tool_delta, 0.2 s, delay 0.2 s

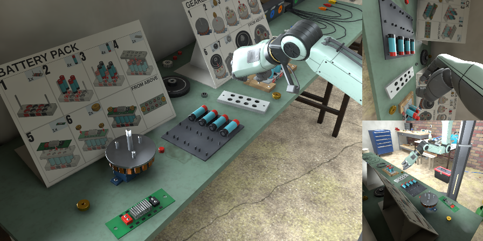R 199 520 903, 26 70 66, -96 12 25, 11, tips 20 35 148, 21 78 150, 8 52 89, -13 49 79. Base. Camera 642, -1 60 80, 100 1 0

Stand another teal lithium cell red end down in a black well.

R543520460511497526499t500500500i500499500m500500500r500500500 B500500500
